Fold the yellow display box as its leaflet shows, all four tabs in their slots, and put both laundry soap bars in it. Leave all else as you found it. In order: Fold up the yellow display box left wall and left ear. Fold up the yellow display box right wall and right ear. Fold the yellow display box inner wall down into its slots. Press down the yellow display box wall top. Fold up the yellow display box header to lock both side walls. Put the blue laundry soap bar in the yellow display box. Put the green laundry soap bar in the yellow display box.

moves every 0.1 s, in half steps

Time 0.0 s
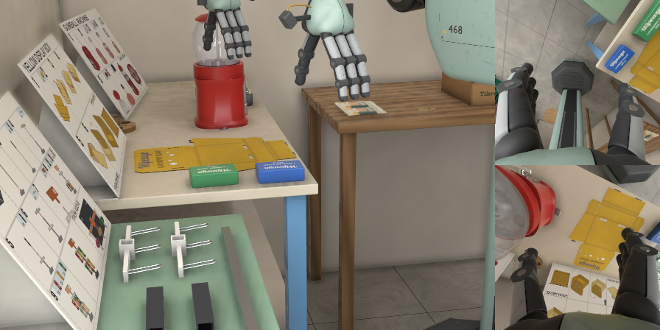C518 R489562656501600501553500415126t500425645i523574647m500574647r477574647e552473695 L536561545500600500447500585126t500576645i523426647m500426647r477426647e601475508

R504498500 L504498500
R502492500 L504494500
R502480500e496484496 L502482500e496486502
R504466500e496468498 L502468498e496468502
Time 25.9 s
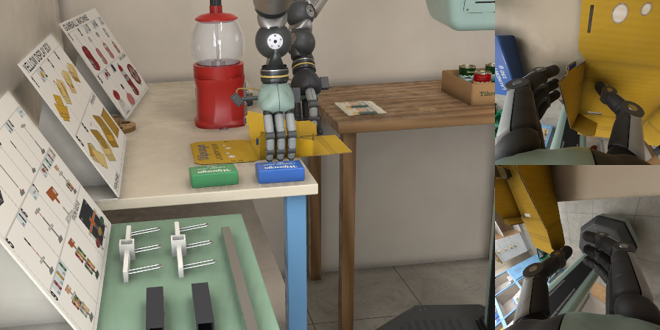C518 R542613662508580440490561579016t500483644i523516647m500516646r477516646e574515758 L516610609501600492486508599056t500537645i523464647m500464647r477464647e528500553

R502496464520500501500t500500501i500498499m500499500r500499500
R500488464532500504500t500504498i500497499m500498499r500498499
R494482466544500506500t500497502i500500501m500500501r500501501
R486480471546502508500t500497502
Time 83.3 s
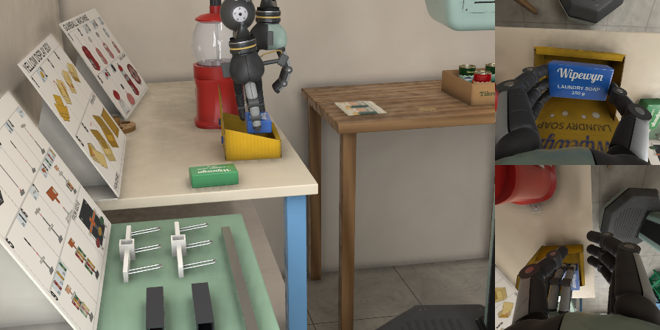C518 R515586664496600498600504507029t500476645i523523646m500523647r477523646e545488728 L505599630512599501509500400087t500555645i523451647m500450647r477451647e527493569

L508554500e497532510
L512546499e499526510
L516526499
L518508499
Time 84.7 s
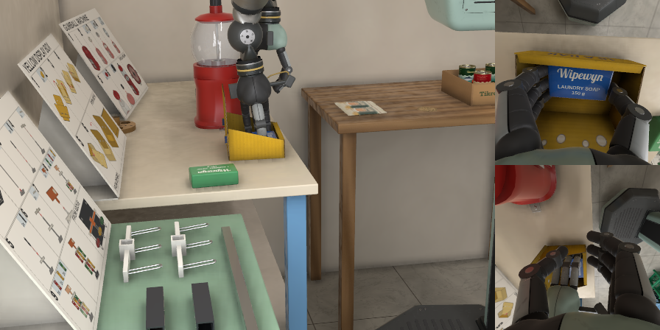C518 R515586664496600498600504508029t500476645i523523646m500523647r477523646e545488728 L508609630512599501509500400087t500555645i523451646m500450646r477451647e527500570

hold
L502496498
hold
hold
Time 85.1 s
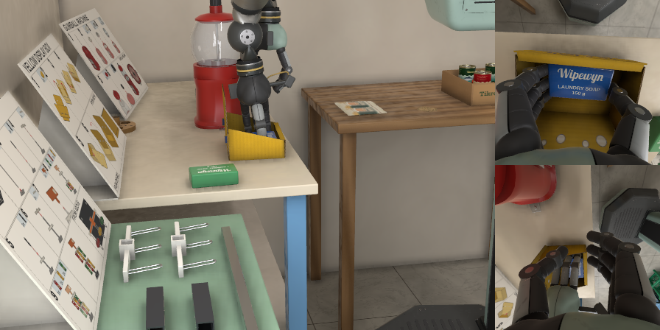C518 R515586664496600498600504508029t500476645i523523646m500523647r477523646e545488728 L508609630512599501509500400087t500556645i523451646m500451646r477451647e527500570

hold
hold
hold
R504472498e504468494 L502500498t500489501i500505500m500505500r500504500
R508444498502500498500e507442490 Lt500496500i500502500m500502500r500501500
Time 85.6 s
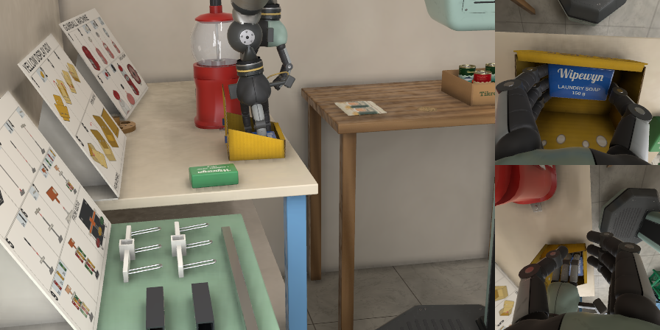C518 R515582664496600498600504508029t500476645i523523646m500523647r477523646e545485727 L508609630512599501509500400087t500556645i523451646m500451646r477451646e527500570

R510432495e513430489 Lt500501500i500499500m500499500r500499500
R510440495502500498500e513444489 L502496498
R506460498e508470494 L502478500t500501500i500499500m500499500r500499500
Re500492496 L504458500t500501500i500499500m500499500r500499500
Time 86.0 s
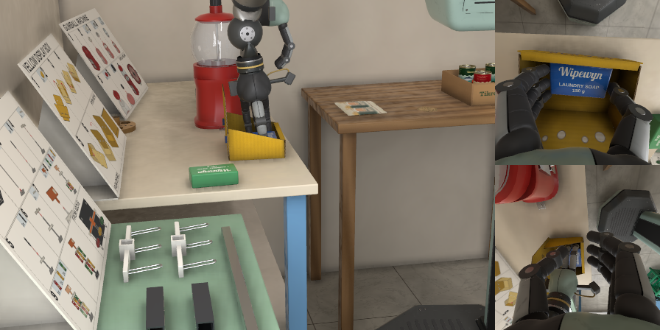C518 R517572663498600499600502508029t500476645i523523646m500523647r477523646e548474726 L508607630512599501509500400091t500557645i523450646m500449646r477450646e527499570

L506436500t500503500i500497500m500497500r500497500
L506422494500502500500t500505500i500493500m500494500r500493500
L499426474500516504500t500502500
L489442450500532508500i500496500
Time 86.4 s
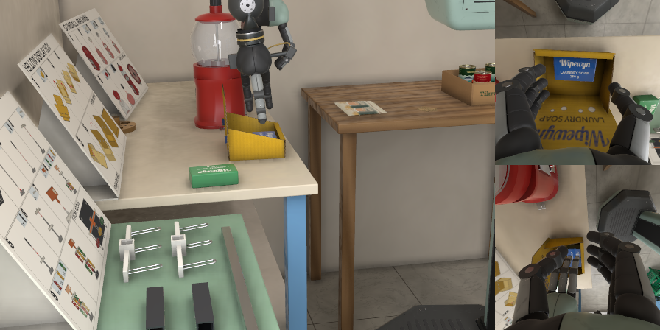C518 R517572663498600499600502508029t500476645i523523646m500523647r477523646e548474726 L508592628511599501503500400098t500560645i523444646m500445646r477445647e528489565

L481468433503544510500t500499500
L474486423503552510500t500499500e513464443
L474494419505554510500
L472492417505556512500
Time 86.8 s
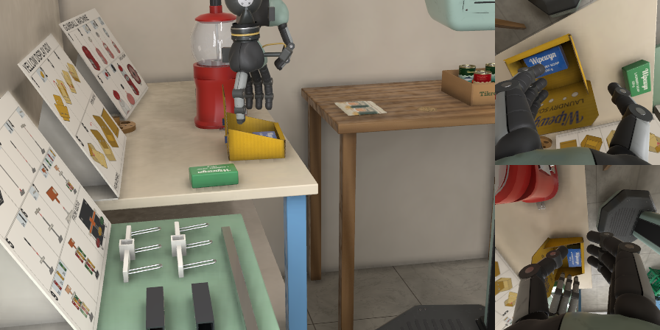C518 R517572663498600499600502508029t500476645i523523646m500523647r477523646e548474726 L502588610502600501462502408098t500559645i523443646m500443646r477443647e531481552

L474492417507554510500
L474494419508554510500
L472494419510554509500
L472494419510554509500e530510420
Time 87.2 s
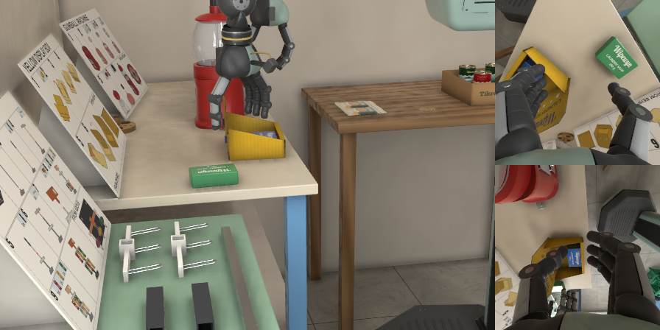C518 R517572663498600499600502508029t500476645i523523646m500523647r477523646e548474726 L495586592496600509428503431098t500559645i523443646m500443646r477443647e536478535

L472494417510556507500e532522420
L472494417510556507500e532524428
L470494417510556509500e531524438
L472498425508552510500e526524453
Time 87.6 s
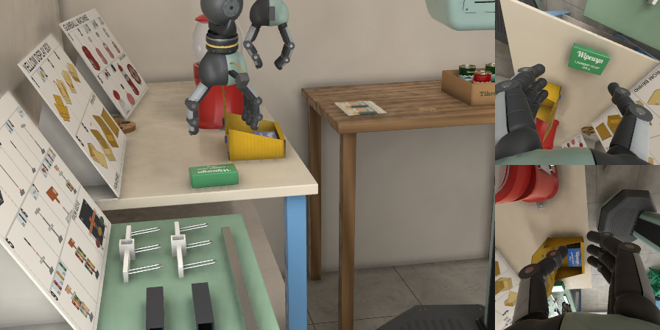C518 R517572663498600499600502508029t500476645i523523646m500523647r477523646e548474726 L488585574496598519406502467098t500559645i523443646m500443646r477443647e544483519

L479522449506540508500
L487544477504524504500
L494534494502512502500
L498512500e494514504
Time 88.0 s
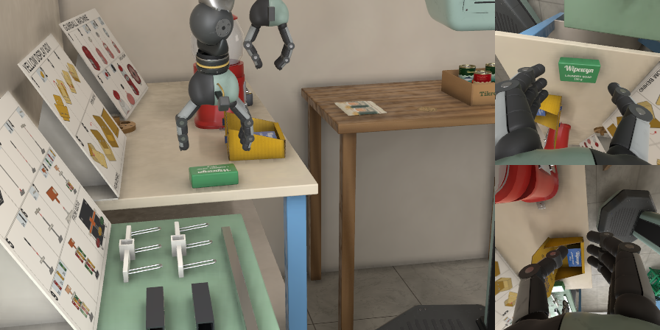C518 R516572663498600499600502508029t500476645i523523646m500523647r477523646e548474726 L485592569497597522401501483098t500559645i523443646m500443646r477443647e545488515

Le496512502
hold
hold
hold
L502498502
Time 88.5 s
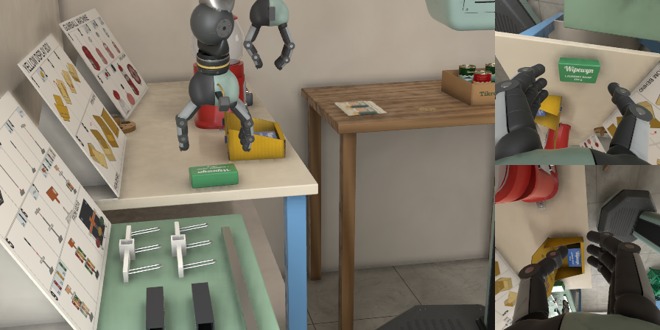C518 R517572663498600499600502508029t500476645i523523646m500523647r477523646e548474726 L486592569496597522402500483098t500559645i523443646m500443646r477443647e545489515

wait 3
L502498502
L502498504
hold
hold
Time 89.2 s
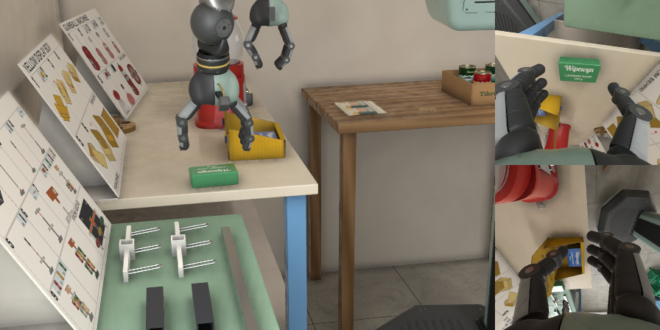C518 R517572663498600499600502508029t500476645i523523646m500523647r477523646e548474726 L486592569496597522402500483098t500559645i523443646m500443646r477443647e545489515

hold
L501528510t500503500i500497500m500497500r500497500
L499556518500498500500t500506500i500493500m500493500r500493500
L497562518t500506500m500493500
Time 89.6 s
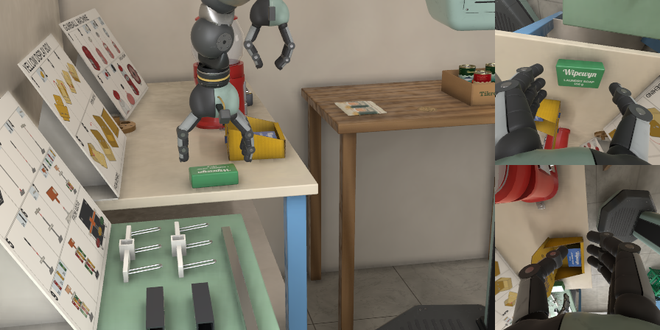C518 R517572663498600499600502508029t500476645i523523646m500523647r477523646e548474726 L485600572497597522402501482105t500562645i523439647m500439647r477439647e543493517

L497552514
L501538510
L502526508
L502512504
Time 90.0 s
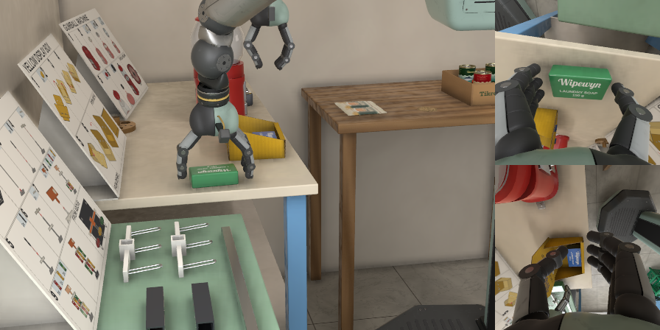C518 R517572663498600499600502508029t500476645i523523646m500523647r477523646e548474726 L485608574496597522402501482111t500565645i523437647m500436646r477436647e540498520

hold
L502498500
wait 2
L502500500t500495500i500504500m500504500r500503500
Lt500491500i500507500m500507500r500507500
L502500502t500488500i500510500m500510500r500510500
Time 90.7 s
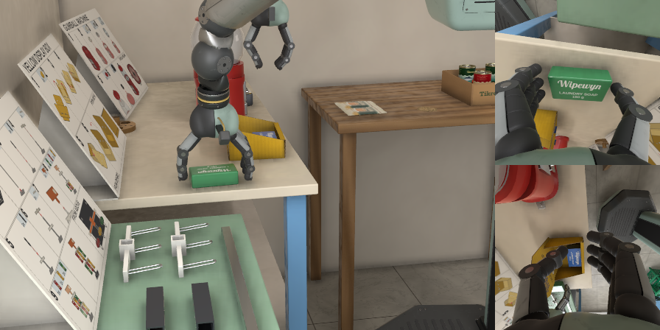C518 R517572663498600499600502508029t500476645i523523646m500523647r477523646e548474726 L485609573496597522402500482105t500562645i523440647m500439646r477439647e540499520

Lt500490500i500511500m500511500r500511500
Lt500493500i500505500m500505500r500505500
Lt500507500i500505500m500505500r500505500
Lt500504501i500501500m500501500r500501500
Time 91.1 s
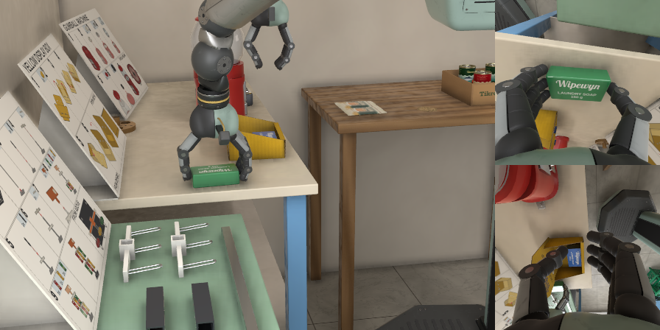C518 R517572663498600499600502508029t500476645i523523646m500523647r477523646e548474726 L485609574496597522402500482091t500556645i523448646m500448646r477447647e540499520

Lt500499501i500503500m500503500r500503500
Lt500491501i500505500m500505500r500505500
Lt500486500i500509500m500509500r500509500
L502498500t500498499i500501500m500501500r500501500
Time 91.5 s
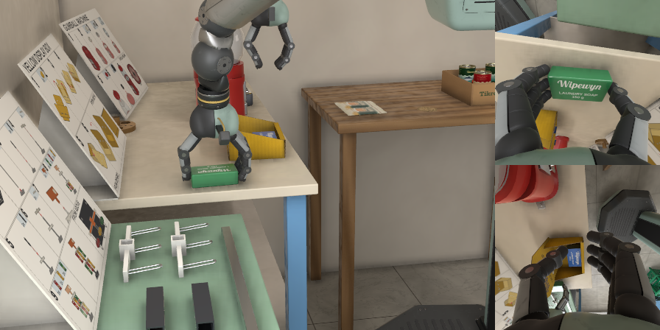C518 R517572663498600499600502508029t500476645i523523646m500523647r477523646e548474726 L485609574496597522402500482088t500556645i523451646m500451646r477450646e540499520

Lt500494500i500502500m500503500r500502500
L502492498t500489500i500504500m500505500r500504500
L504462492t500486501i500506501m500506501r500506501
L507430488500498500500e513458485
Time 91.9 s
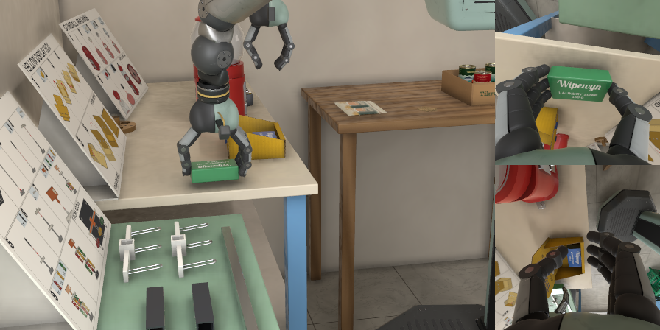C518 R516572663498600499600502508029t500476645i523523646m500523647r477523646e548474726 L485604572496597522402501481088t500555645i523450647m500450647r477450647e541497519

L514416493500486500500t500486500i500508500m500508500r500508500
L524422505498472500500i500509500m500509500r500509500
L533446520500460500500
L538470532500452500500
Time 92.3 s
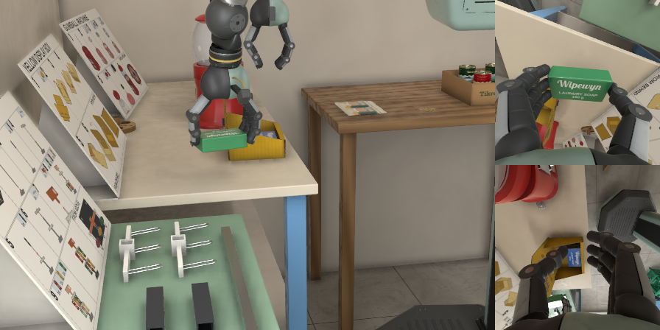C518 R517572663498600499600502508029t500476645i523523646m500523647r477523646e548474726 L490590574491597521409500459087t500556645i523451647m500451647r477451647e546490513

L540482538500446500500
L540484540500446500500
L540484540500446500500e493492510
L540484538500448500500
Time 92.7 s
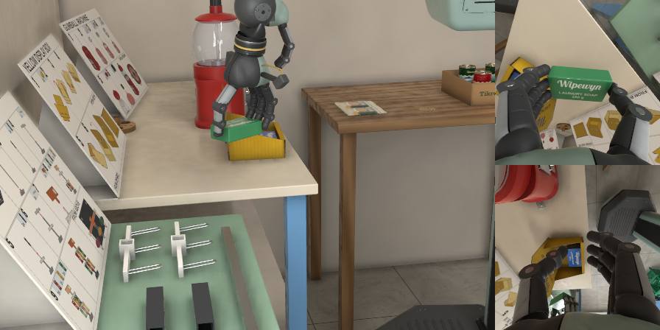C518 R517572663498600499600502508029t500476645i523523646m500523647r477523646e548474726 L498587583484598515433500426087t500556645i523451647m500451647r477451647e546489513

L540484540500448500500
L542486540500446500500
L540486538500446500500
L538484540502446500500
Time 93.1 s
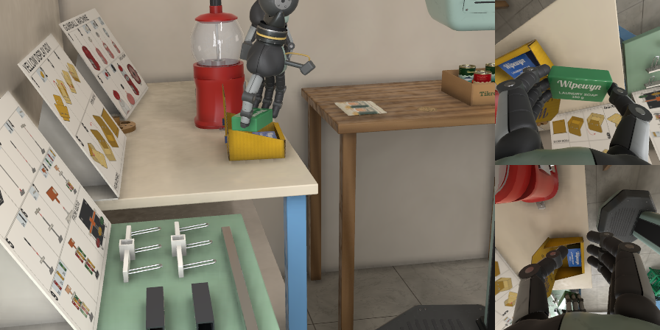C518 R517572663498600499600502508029t500476645i523523646m500523647r477523646e548474726 L506585590479598508462500407087t500556645i523451647m500451647r477451647e542488519

L536484546502446500500e467488562
L533486554500448498500e462482580
L514488575500456498500e461466604
L493490596500468500500e462472618
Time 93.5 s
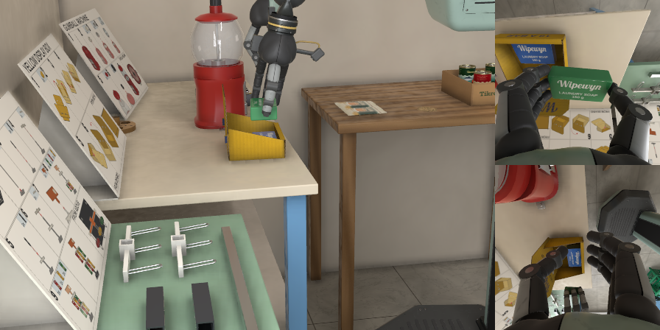C518 R517572663498600500600502508029t500476645i523523646m500523647r477523646e548474726 L511582605478598500502500400087t500556645i523451647m500451647r477451647e535483536

L473492605500482500500e468492616
L463500604e476508609
L462516586e483520593
L469526568e488528575
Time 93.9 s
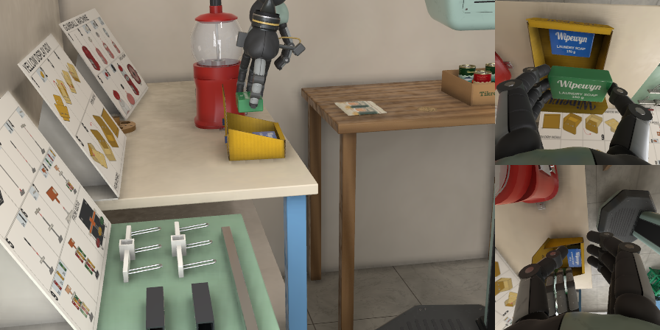C518 R517572663498600499600502508029t500476645i523523646m500523647r477523646e548474726 L503584627479598498508500400087t500556645i523451647m500451647r477451647e529484560

L484520539e494520542
hold
hold
hold
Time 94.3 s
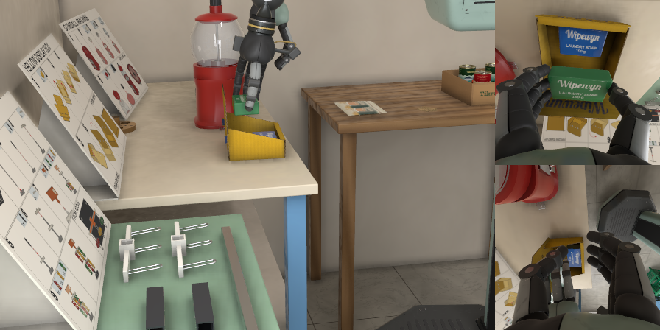C518 R517572663498600499600502508029t500476645i523523646m500523647r477523646e548474726 L502586630478598498507500400087t500556645i523451647m500451647r477451647e528486565

hold
hold
Lt500485501i500508500m500508500r500507500
hold
L502498498
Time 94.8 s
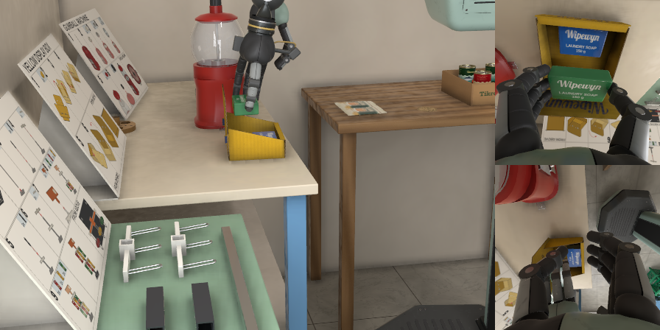C518 R517572663498600499600502508029t500476645i523523646m500523647r477523646e548474726 L502586630478598499507500400087t500556645i523451647m500451647r477451647e528486565

L502500496
hold
hold
hold
L506516502499498516500
